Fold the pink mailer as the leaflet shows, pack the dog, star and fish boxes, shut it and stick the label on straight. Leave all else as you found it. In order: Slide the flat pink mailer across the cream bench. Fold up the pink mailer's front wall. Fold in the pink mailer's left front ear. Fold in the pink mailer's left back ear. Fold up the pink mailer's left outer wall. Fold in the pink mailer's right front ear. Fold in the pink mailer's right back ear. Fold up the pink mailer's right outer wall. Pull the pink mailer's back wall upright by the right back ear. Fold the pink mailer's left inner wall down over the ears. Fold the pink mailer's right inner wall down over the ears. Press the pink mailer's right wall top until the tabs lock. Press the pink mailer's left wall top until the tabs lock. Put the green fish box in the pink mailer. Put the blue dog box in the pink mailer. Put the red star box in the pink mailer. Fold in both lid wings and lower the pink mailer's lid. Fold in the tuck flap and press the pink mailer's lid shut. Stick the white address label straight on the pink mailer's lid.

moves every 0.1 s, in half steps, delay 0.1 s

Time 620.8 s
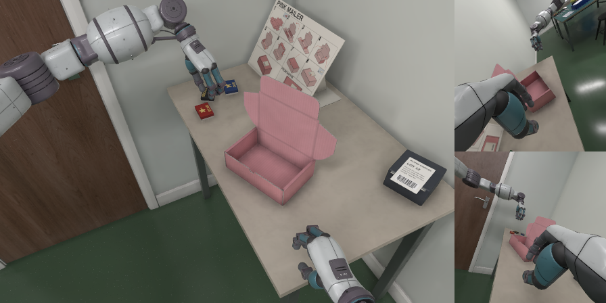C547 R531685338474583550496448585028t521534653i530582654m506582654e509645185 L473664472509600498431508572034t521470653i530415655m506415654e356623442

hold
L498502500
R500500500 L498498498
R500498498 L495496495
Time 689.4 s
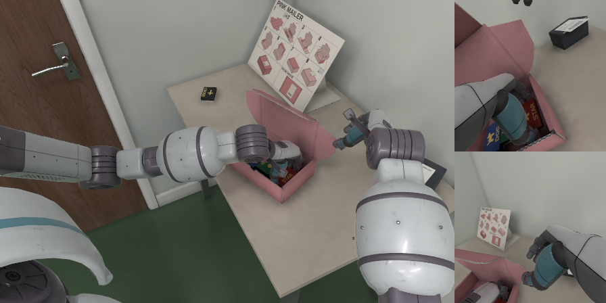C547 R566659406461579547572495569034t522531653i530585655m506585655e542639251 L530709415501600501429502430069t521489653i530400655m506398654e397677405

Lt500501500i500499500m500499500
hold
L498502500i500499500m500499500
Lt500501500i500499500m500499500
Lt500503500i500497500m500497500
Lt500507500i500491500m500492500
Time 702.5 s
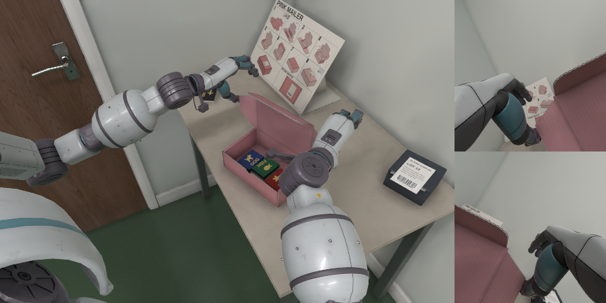C547 R562664411539574555554433551072t519512653i530604654m506604654e532654252 L503664473557574536446566448073t519488653i530396655m506395654e352677413

R460502505 L501502457t503500500
R461502509t504500500e494510511 L507502458t505500500e503512481
R463502512t505500500 L512502462t506501500
R468502515 L515504465t506501500
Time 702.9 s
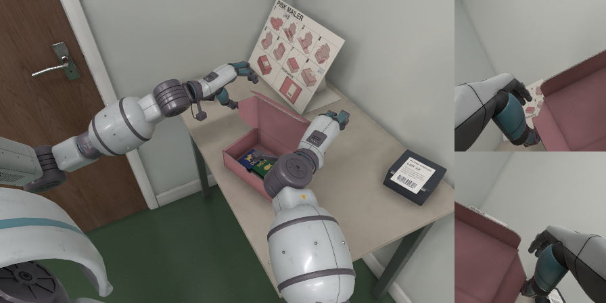C547 R554664412539574555554433551072t519512653i530604654m506604654e530657252 L503663465557574536446566448073t518488653i530396655m506395654e351679409

R472504517t505499501 L515504471t506501501
R479502518500498500500t502502500i500498500m500498500 L516500477500502500500t503498501i500502500m500502500
R483496521500486502500t501504500m500499500 L521496482500516498500t500496500m500501500
R486494523503472504500t500511500i500493500m500497500 L524494486497530496500t500488500i500506500m500503500
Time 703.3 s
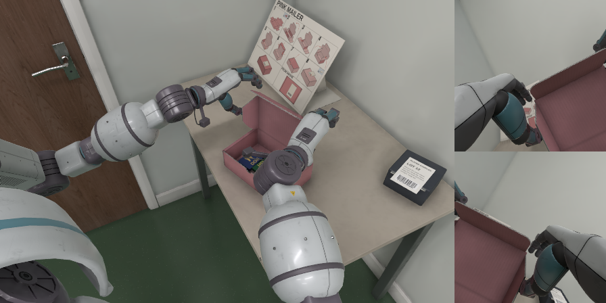C547 R549664415538574556553433552071t522512653i530604654m506604654e529659256 L506664459558574535445566449073t522489654i530396655m506396654e353681406

R491496520503464506500t501523498i499486499m500493499 L521496490495536497500t501477498i500513499m500506499
R492500515503466506500t503535494i499478497m500488498e533454480 L515500493493532497500t503465494i500522497m500512498
R497500509503478504500t504528494e522468488 L508502497496520499500t503475495i500516497m500509498
R498502502t503517496i500487498m500490499e507488495 L502502500498510498500t502486497i500513498m500510499
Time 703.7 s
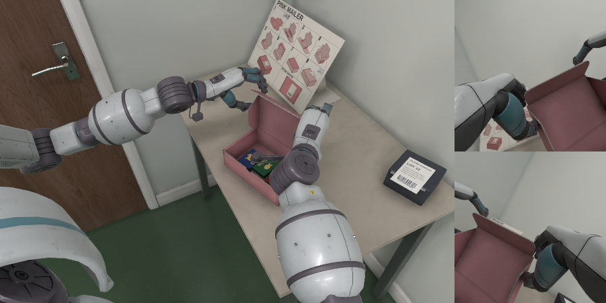C547 R547663419522574564542434562035t520536651i529588653m506595653e534652253 L510663456565574519436566461037t521464651i530410653m506404653e348671420

Rt502503500i500495500 Lt502499501i500506500m500506501
Rt502495502i501499501m500497501 Lt501504502i500503501
Rt501489504i501504502m500501502 L502504500t501504502m500502501
Rt501491503i500502501m500500502 Lt501504501m500502500
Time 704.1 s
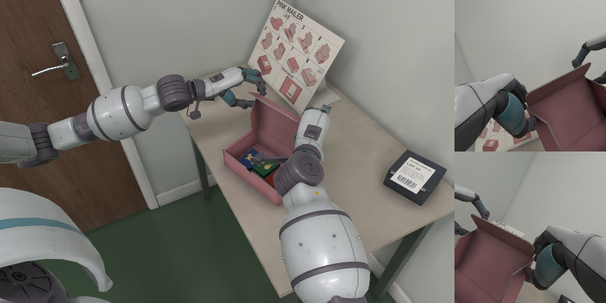C547 R546663419521574564541434563026t520539650i530584653m506588653e535650252 L510663456566573517436567462028t521462651i530414654m506412654e346668423

Rt502483502i500510501m500507501 Lt501504501
Rt502494501i500502500m500499500
Rt503492501i500504500m500502500 Lt501503501
Rt503492501i500504500m500503500 Lt502503501i500500501
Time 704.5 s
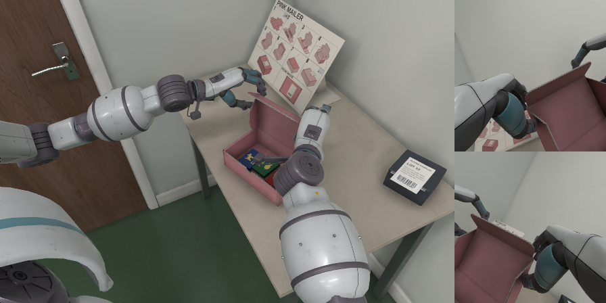C547 R546663419521574564541434563044t519526653i530590655m506591654e535650252 L510663456566573517436567462031t520465652i530415654m506413654e346668423

Rt504487500i500509500m500509500 Lt502503501m500500501
Rt504487500 Lt502516501i500487501m500488501
Rt503490499 Lt502507501i500494500m500495501
Lt502507501i500497500m500498500
